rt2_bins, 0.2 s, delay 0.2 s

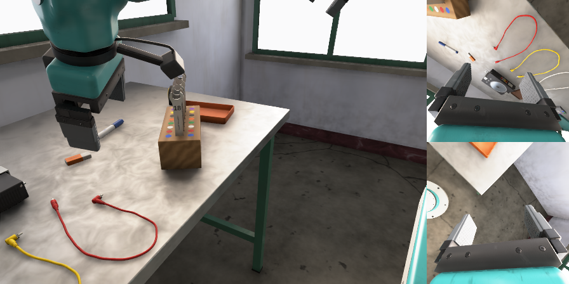R 554 -456 346, 48 21 -85, 83 -42 36, 94. L 573 338 238, 35 -17 -92, -48 81 -33, 94. Camera 210 534 393, 55 -69 -47, -79 -61 -2

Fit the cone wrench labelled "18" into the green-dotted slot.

0 128 128 128 128 128 128 0 128 128 128 156 120 55 0
